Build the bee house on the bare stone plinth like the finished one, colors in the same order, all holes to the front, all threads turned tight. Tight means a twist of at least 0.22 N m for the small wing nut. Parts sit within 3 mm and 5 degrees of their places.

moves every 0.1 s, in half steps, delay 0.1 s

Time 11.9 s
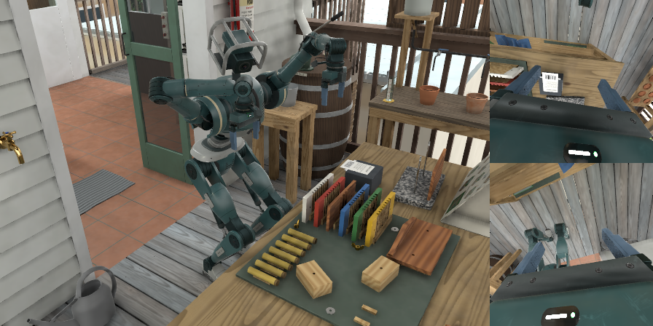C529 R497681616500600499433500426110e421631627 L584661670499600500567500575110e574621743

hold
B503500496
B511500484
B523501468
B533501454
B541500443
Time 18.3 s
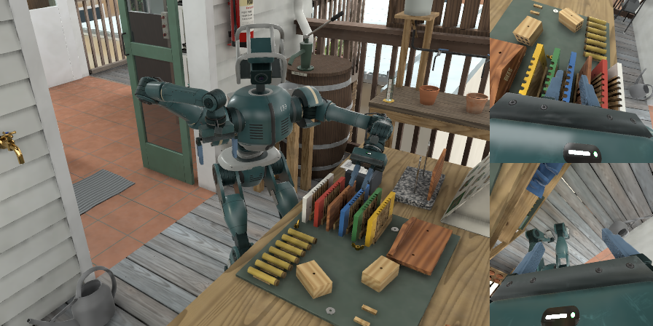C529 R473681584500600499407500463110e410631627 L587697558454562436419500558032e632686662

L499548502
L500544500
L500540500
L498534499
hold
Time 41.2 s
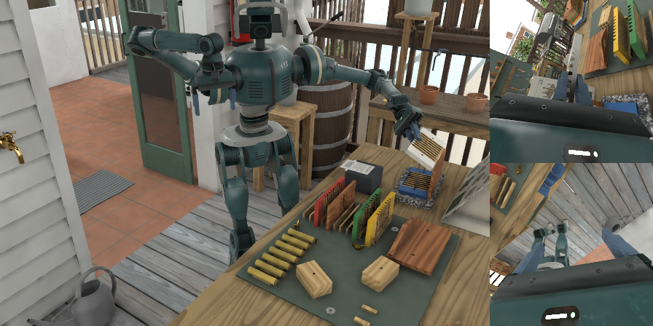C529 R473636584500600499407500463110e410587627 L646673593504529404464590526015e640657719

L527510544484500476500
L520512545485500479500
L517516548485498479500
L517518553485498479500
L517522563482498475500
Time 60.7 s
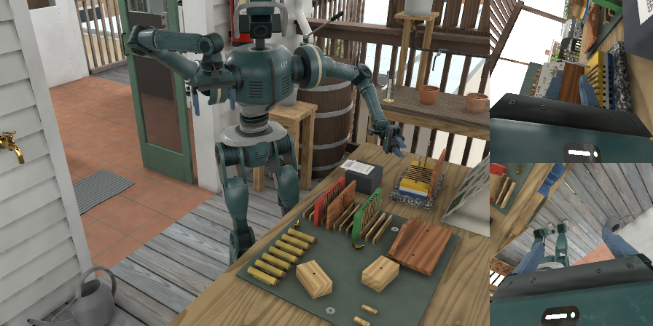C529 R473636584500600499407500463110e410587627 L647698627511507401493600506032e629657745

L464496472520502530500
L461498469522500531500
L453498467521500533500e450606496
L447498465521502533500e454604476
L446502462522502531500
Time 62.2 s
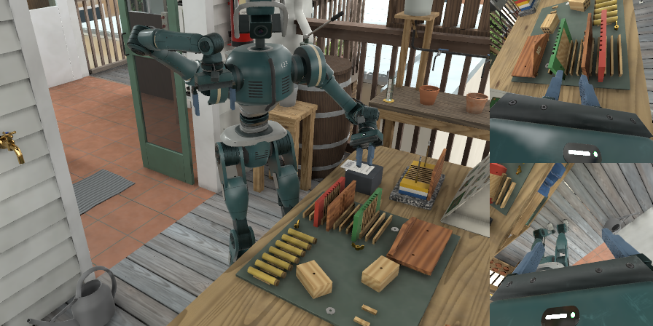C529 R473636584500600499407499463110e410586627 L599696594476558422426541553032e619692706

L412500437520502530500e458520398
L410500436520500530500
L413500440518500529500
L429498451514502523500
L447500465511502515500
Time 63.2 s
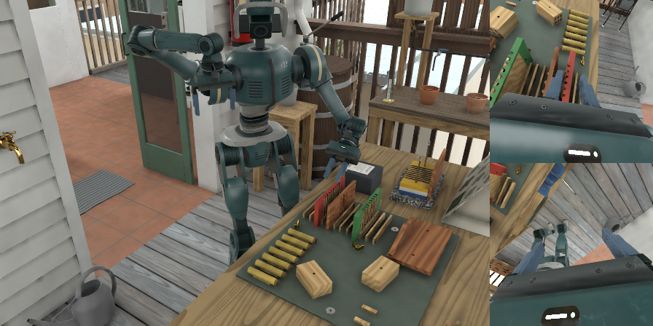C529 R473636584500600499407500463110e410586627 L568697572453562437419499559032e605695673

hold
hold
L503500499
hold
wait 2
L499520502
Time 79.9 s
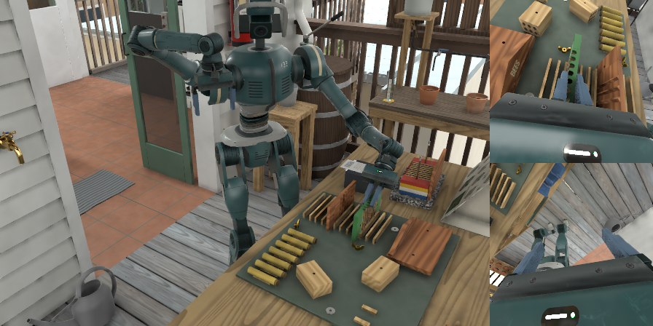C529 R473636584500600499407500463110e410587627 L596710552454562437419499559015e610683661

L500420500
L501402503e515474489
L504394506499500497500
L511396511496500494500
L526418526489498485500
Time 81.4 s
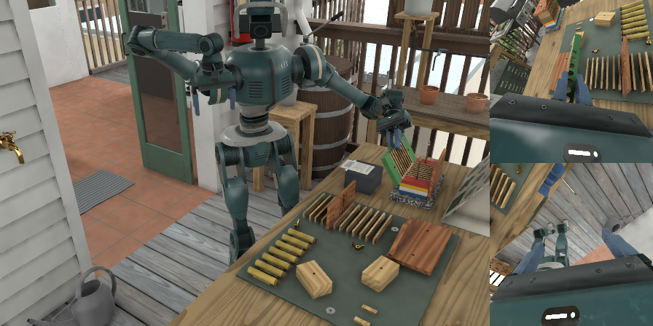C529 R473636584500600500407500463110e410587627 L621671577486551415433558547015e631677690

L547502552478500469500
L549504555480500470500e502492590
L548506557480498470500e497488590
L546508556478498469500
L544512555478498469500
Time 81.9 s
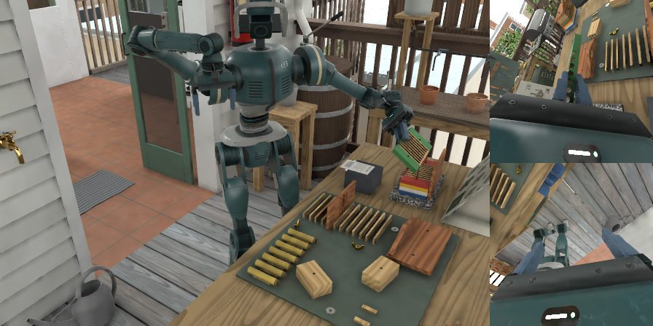C529 R473636584500600500407500463110e410587627 L634671592500536407453582532015e633674715

L544516555479498467500
L543518557481498468500
L544522560480498470500
L545526558480498470500
L542528555479498472500
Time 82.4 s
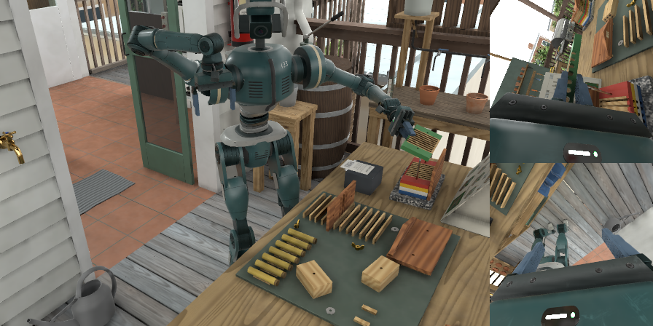C529 R473636584500600500407500463110e410587627 L646675608508516402480597514015e631665736

L535530547482500475500
L521538533487500484500
L510540517495500491500
L503524508
L501508503
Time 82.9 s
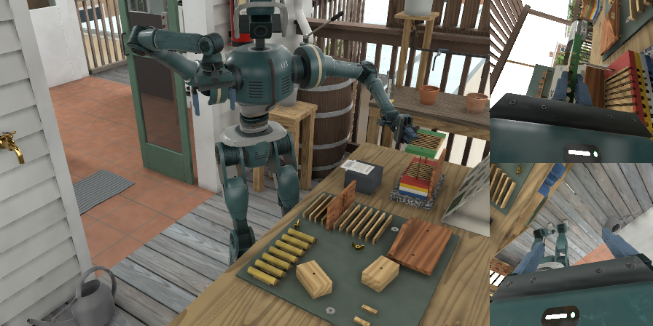C529 R473636584500600499407500463110e410587627 L654685618510501401499600501015e633654740

L500502500
L500500500498500499500
hold
hold
hold
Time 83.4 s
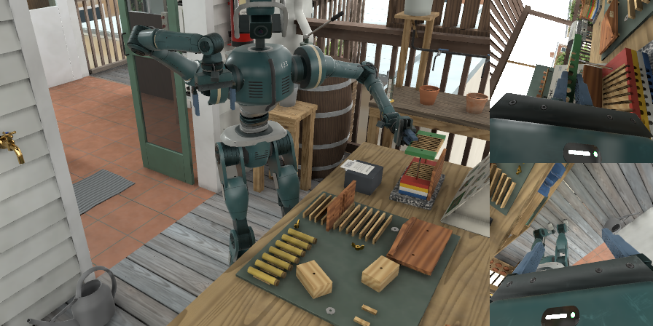C529 R473636584500600499407500463110e410587627 L654686618510500401499600500015e633654740

L501504498
L501508498501498498500
L499510497
L498512499
L500510500
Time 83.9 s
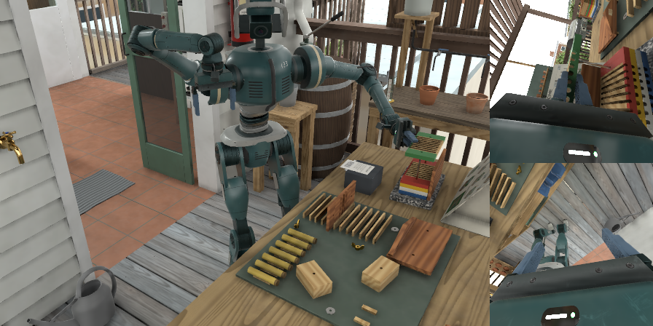C529 R473636584500600499407500463110e410587627 L654688618511501401500600501015e633656739

L500510500
L500510500
L500510500
L500512500
L500510500
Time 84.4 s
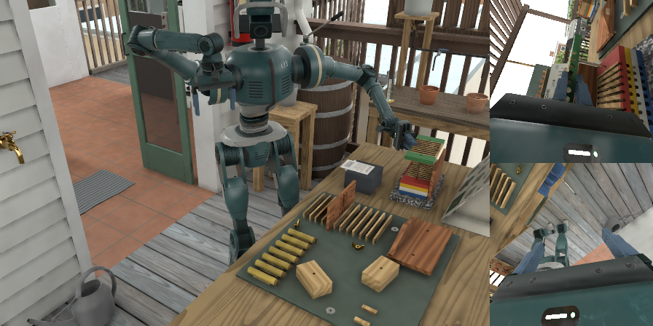C529 R473636584500600499407500463110e410587627 L654691618511501401500600501015e633657739

L500510500
L500506500
L498504499
L501502498
L503500499
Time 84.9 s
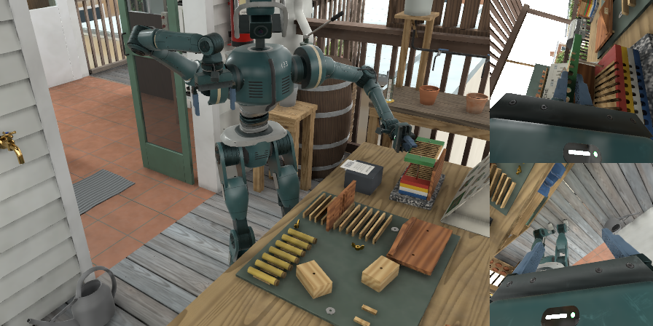C529 R473636584500600499407500463110e410587627 L654693618511501401500600501015e633658738

L504502502
L501502503
L498502504
L497502501
L498502499
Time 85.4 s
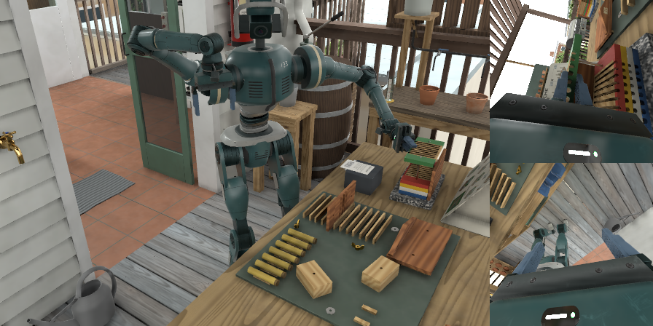C529 R473636584500600499407500463110e410587627 L654693619511501401500600501015e633658738

L501504498
L501506498
hold
hold
L500524500
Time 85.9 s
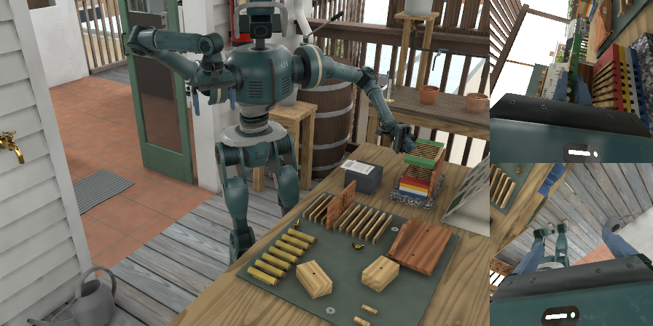C529 R473636584500600499407500463110e410587627 L654694618511501401500600501015e632659738

L499550502498500499500
L502558501
L500552500500500500510
L500530500500500500508
hold
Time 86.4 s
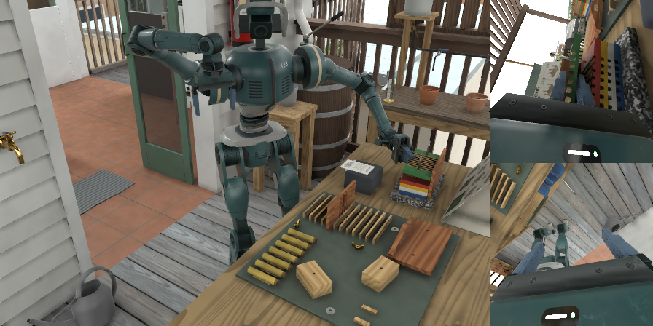C529 R473636584500600499407500463110e410587627 L654706618511500401500600500025e631666735

L500500500
hold
hold
L486500514
L474500526
L474498537501502498500
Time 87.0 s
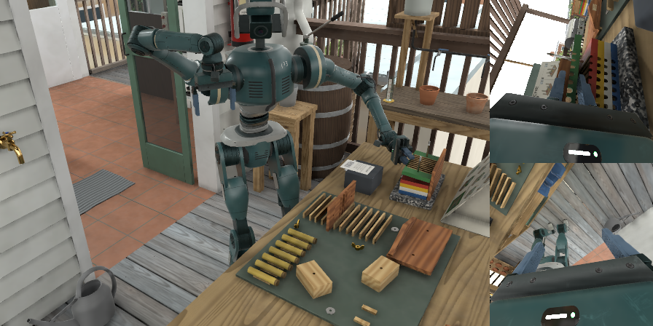C529 R473636584500600499407500463110e410587627 L653706619511500401500600500023e630666735

L483490541501502498509
L492464534502500501500
L496440520504498506500e503444529
L494442504512498514500e497456529
L491460496519498521500e488478528
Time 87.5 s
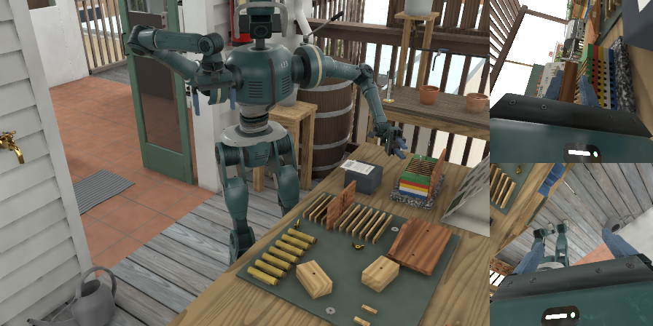C529 R473636584500600499407500463110e410587627 L649699628511502401499600502032e630656743

L489472489523496527500e484498524
L486482486523494527500
L484486482524494525500
L476488479525496528500
L469490476525498528500
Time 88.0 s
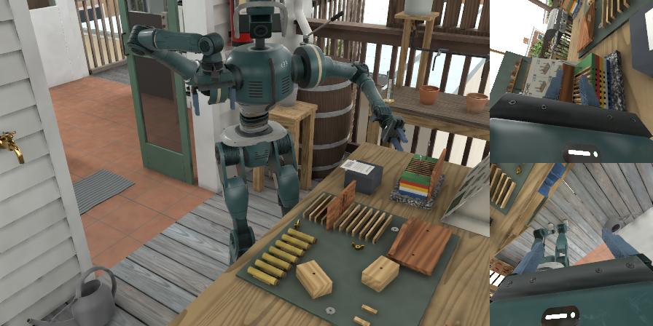C529 R473636584500600499407500463110e410586627 L645692625512526404476594522032e625659749

L464496472525498528500
L461498469525496528500
L458498465525496528500
L453498463526496526500
L450500459526496526500
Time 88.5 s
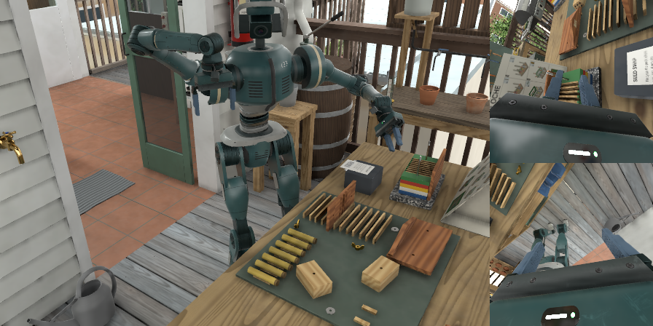C529 R473636584500600499407500463110e410586627 L635690617505549413452577541032e627669739

L448502459525496528500e534500425
L445504455523496527500e516528416
L437504450523496527500e502546401
L432504445523496527500e494548391
L427508441523496527500e484546383
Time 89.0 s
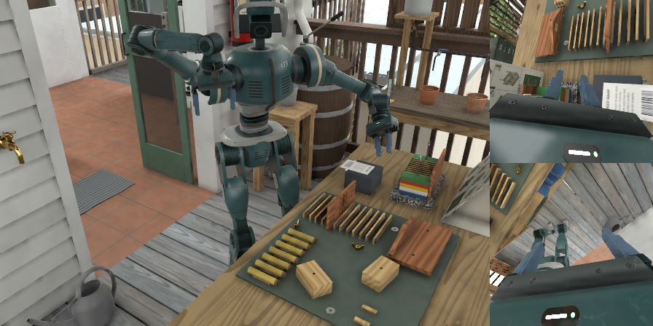C529 R473636584500600499407499463110e410586627 L620691605493568427434552554032e634672717

L424510438525496528500
L419510434525496528500
L418510433523498527500
L418512433522498525500
L422514437520496524500
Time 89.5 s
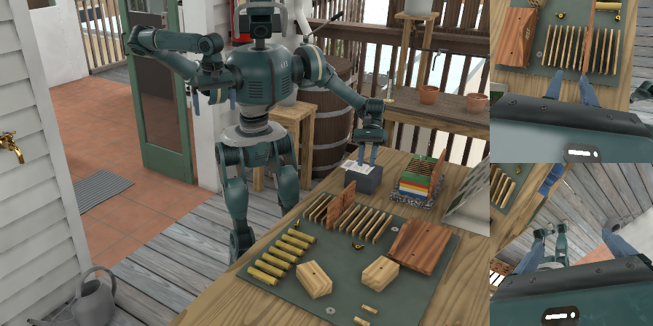C529 R473636584500600499407499463110e410587627 L599694588477580444422519560032e627681686

L435512447516496520500
L452508460512498514500
L473504478
L492502494501500503500
L500500500
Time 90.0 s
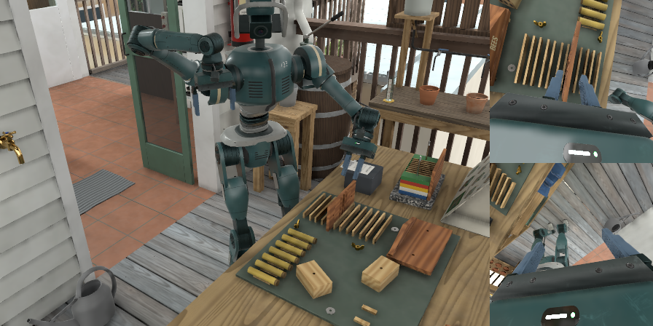C529 R473636584500600499407500463110e410587627 L584697576466582455420499560032e617682668

hold
L500502500
L503520499500498500500e493512506
L504538500e491518511
L504548500
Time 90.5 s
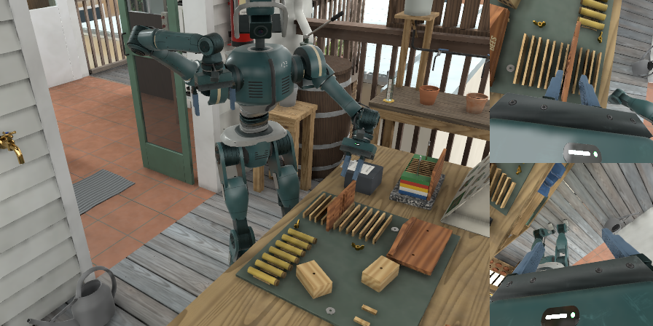C529 R473636584500600499407500463110e410587627 L584698576465582455419499559032e617683668

L502546501
L500544500
L500538500
L500526500
hold
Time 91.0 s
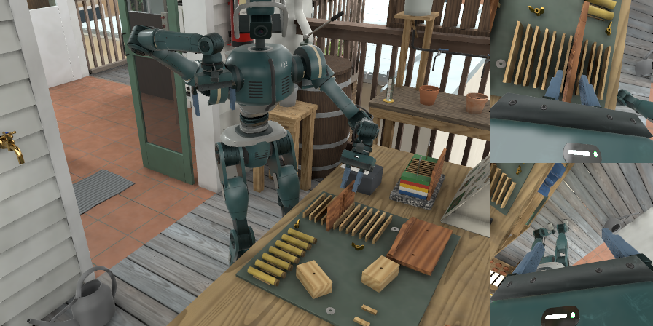C529 R473636584500600499407500463110e410587627 L584710576466582455419499559032e615686671

hold
L500498500501500498468
hold
hold
hold
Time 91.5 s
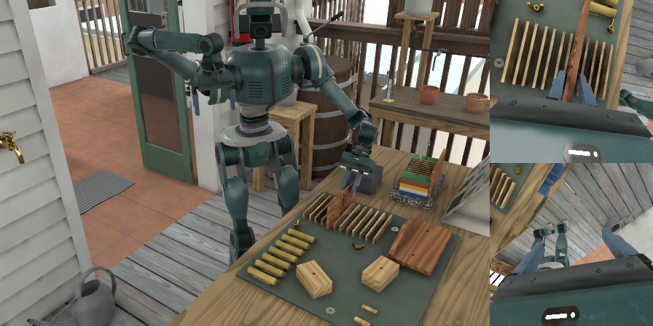C529 R473636584500600499407500463110e410587627 L584711576466583455419499559021e615687671

hold
L500500500
hold
hold
L500476500
L500450500
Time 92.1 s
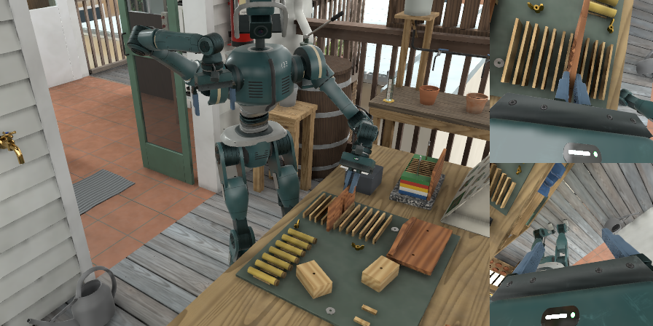C529 R473636584500600499407500463110e410587627 L584711576466583455419499559010e615687671

L500424500
L502406501
L507398505498500499500e513468475
L516398513497500497500e516466483
L538418529493500491500e529470508
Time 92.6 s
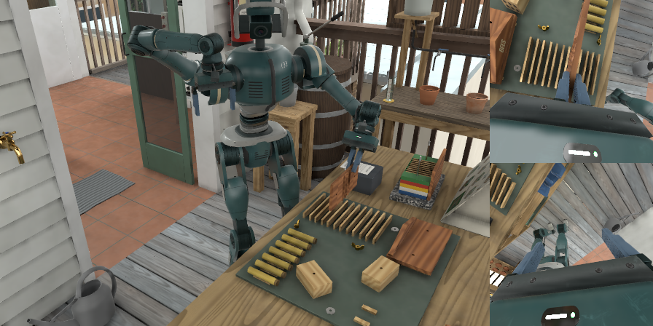C529 R473636584500600499407500463110e410587627 L585688576467582454419500559010e618680666

L563436546489498485500e543476537
L578454557486498481500e546484561
L583466561485500479500e545486573
L585472562484500476500
L587474562483498473500
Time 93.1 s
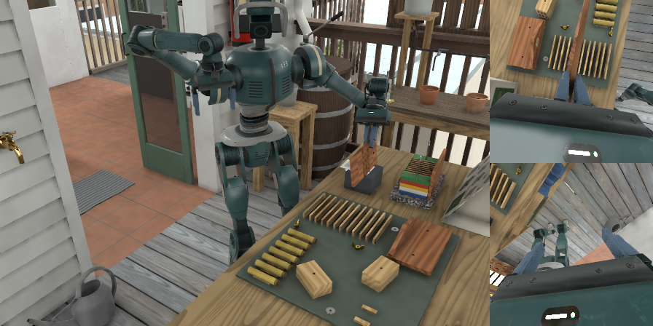C529 R473636584500600499407500463110e410586627 L604674590481581444420520557010e629673677

L587474560481498473500
L589476561482500471500
L586480560482500471500e519476610
L585484557480498470500e508474616
L580488553478498469500e493488605
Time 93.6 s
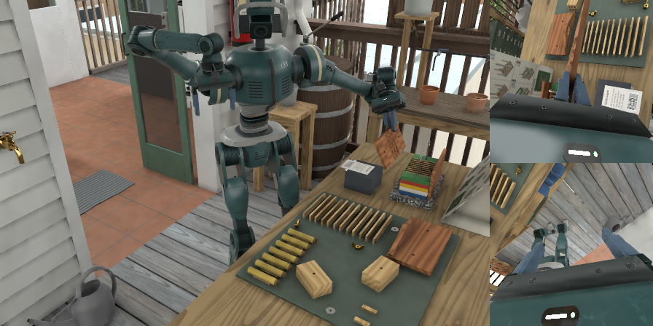C529 R473636584500600500407500463110e410587627 L628667606501572431429550550010e638667704

L572490550479500467500e474524582
L569496546481498468500e460550564
L565500542480496470500
L560506538480498470500
L554512536480498470500
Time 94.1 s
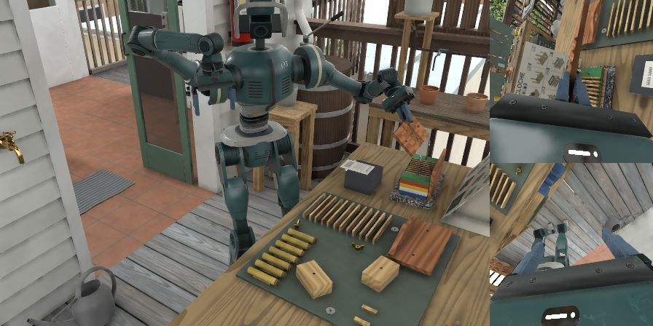C529 R473636584500600500407500463110e410587627 L646666618521553418448577537010e631673726

L548516531480498470500
L543520527478498469500
L536524522478498469500
L530528517478498469500
L523532512480498470500
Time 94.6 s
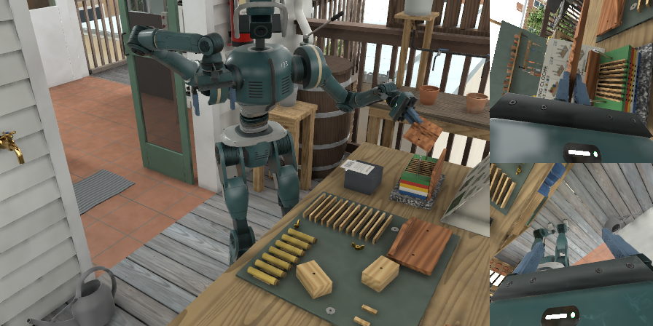C529 R473636584500600499407500463110e410587627 L658671625533529410472594519010e614687736

L518538508480498470500
L511540505480498470500
L506544502482498475500
L502544501487500484500
L501540498493500491500
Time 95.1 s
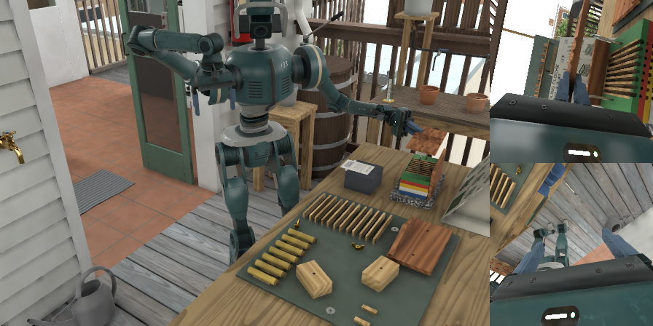C529 R473636584500600499407500463110e410587627 L661682627539504408496600502010e605690743

L501524498
L500508500
hold
hold
hold
L498504499
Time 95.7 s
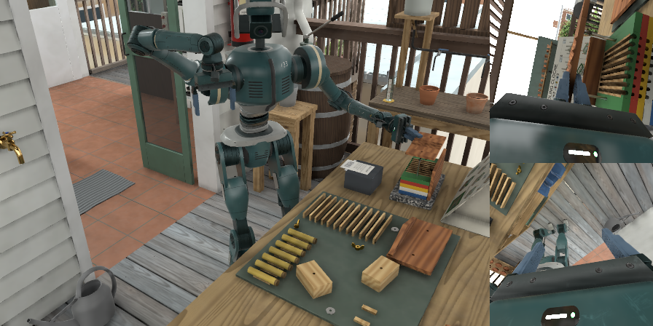C529 R473636584500600499407500463110e410587627 L662687627539501408499600501010e606688745

L497508501
L497510503
L497510501
L500512500
L500510500
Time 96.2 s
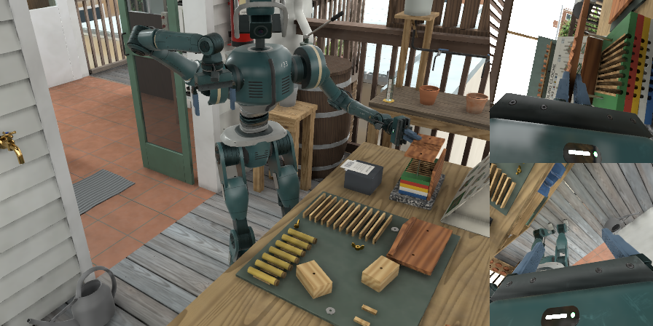C529 R473636584500600499407500463110e410587627 L661689627539501408499600501010e606687745

L498510499
L500510500
L500510500
L500512500
L498512499
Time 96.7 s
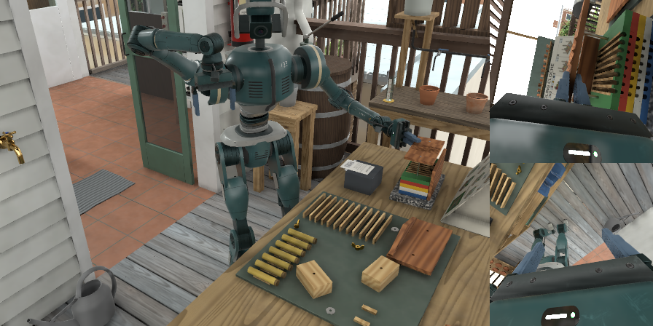C529 R473636584500600499407500463110e410587627 L661692627539501408499600501010e607686745

L499506497
hold
L501500498
L503500499
L502500501
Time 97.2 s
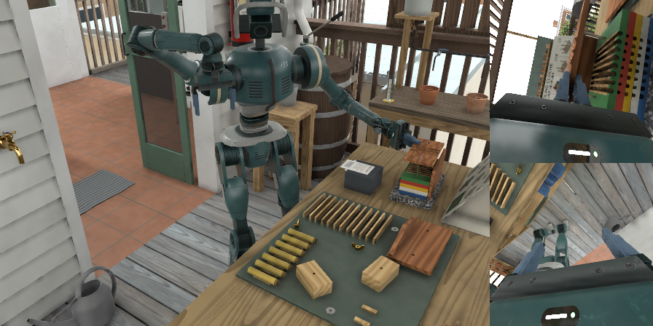C529 R473636584500600499407500463110e410587627 L661693627539501408499600501010e607686745

L500500504
L498502504
L496502500
L498504499
L501506498
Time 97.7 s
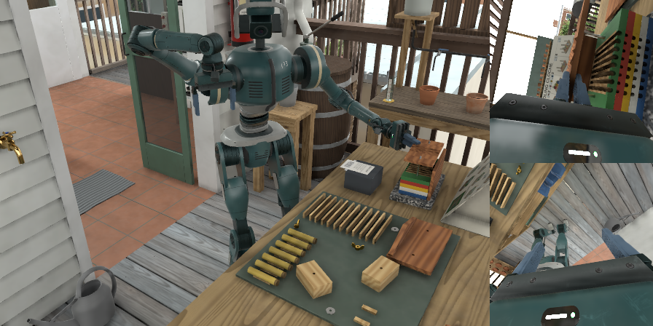C529 R473636584500600499407500463110e410587627 L661694628540501408499600501010e607686746

hold
hold
hold
L500518500
L500538500501498498500
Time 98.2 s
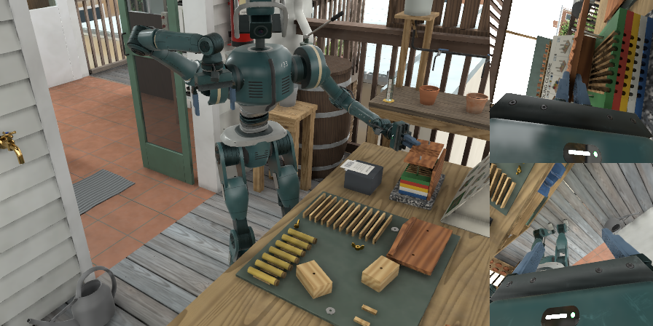C529 R473636584500600499407500463110e410587627 L661695627539501408499600501010e608686746

L500544500
L498536499500500500510
L501520498500500500508
hold
L500500500
